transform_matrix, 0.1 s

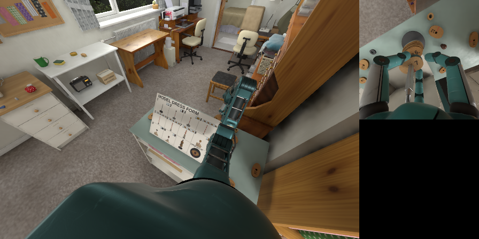R 643 48 1006, 5 -9 -99, -84 -54 1, 40, tips 0 -30 153, 20 12 151, -28 16 152. Base. Head 32 52. Camera 94 40 1532, 52 32 -79, 53 -85 0
matrix: 0.540 -0.840 0.047 0.643 -0.836 -0.542 -0.089 0.048 0.100 0.008 -0.995 1.006; gripper: 0.040; thumb: 0.000 -0.030 0.153; index: 0.020 0.012 0.151; middle: -0.028 0.016 0.152
base: 0.000 0.000 0.000
head: 0.558 0.910

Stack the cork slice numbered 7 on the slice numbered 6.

matrix: 0.547 -0.836 0.034 0.644 -0.830 -0.537 0.150 0.046 -0.107 -0.110 -0.988 1.000; gripper: 0.026; thumb: 0.000 -0.026 0.151; index: 0.020 0.011 0.151; middle: -0.022 0.013 0.151
head: 0.556 0.910
